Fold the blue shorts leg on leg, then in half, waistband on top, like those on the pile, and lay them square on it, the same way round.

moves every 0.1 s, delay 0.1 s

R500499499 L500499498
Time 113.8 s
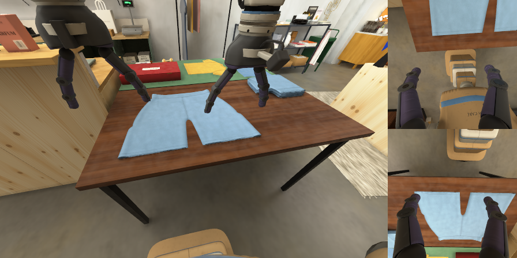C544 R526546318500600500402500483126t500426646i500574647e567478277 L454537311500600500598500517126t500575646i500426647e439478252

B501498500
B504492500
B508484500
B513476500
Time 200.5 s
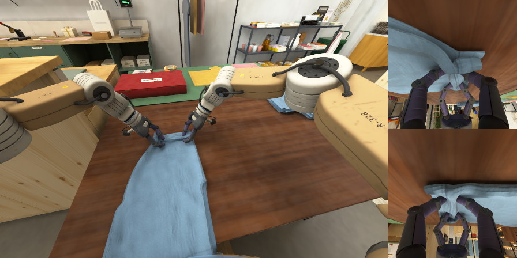C544 R489608348450586492517501402014t500482645i500513644e562530312 L465608342549587509483499599015t500518644i500486645e409539286

Rt500521490i500473485 L501502494t500477489i500531482
R502502495t500519492i500478489 L501501494t500482492i500523487
R502502495t500524488i500472483 Lt500480490i500526484
R502503495i500471482 L500502495t500480490i500526484
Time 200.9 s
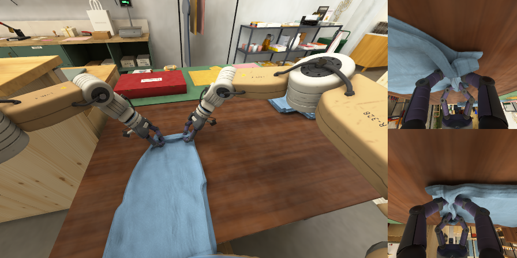C544 R490608347450586492517501402004t500486644i500507642e563530312 L466608341549587509483499599001t500511643i500494642e408539285

R502503495t500527485i500468479 L501502494t500476487i500531479
R502503495 L501502494i500532479
R502503495i500468478 L500502494i500532478
R502503495t500527485 L500502495t500475486
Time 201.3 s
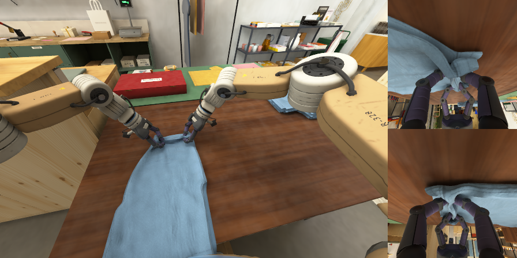C544 R490608346450586492517501402004t500486644i500506642e564530312 L466608340549587509483499599000t500511643i500494642e407539285

R502503495 L500503495i500533477
R502503495 L500502494
R502504495
R502503496
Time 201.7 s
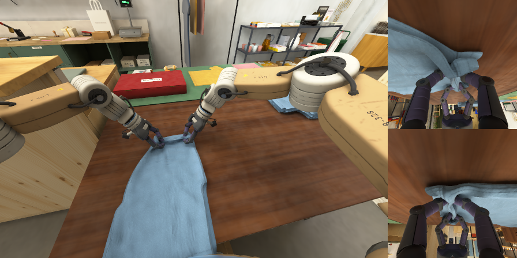C544 R490609345450586492517501402004t500486644i500506642e564530312 L466608339549587509483499599000t500511643i500494642e406540284

hold
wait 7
R502499496501500500500 L501498496501499500500
R502494496503500500500 L501493495503499501500
R502488495505500500500t500527485 L500488495506500501500
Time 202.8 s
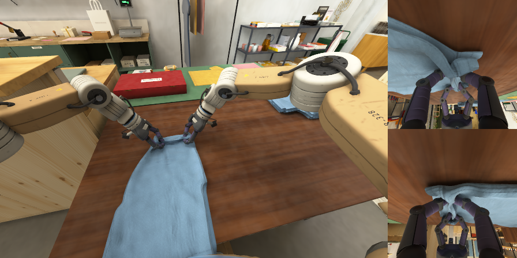C544 R490608344450586493517502402003t500487644i500506642e565529312 L466608339549586510483498598000t500511643i500494642e405540284

R502485495507500501500 L501484495507500501500
R502485495508500501500i500467478 L501485495508500502500
R502486496509500501500 L501486495509500502500
R501487495509500502500 L501487495509500501500
